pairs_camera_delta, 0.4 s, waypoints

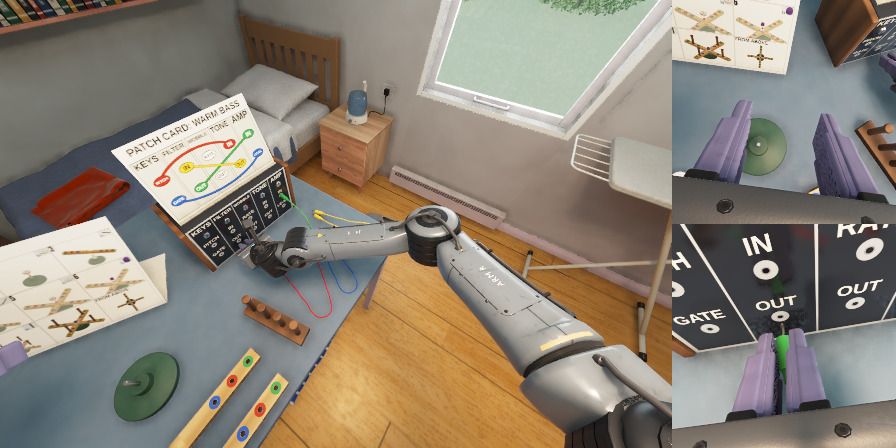R -280 67 733, -63 -9 77, 64 -62 45, 11. L -432 173 286, -24 -3 97, 93 -31 22, 50. Base. Camera 688, 0 -59 -81

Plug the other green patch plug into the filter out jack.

R: position x=-6 y=-2 z=+2 rotation rx=+0.0 ry=+0.0 rz=+0.0 grip=-11 | L: position x=+0 y=+0 z=+0 | base forward=+0 left=+0 turn_left=+0.0
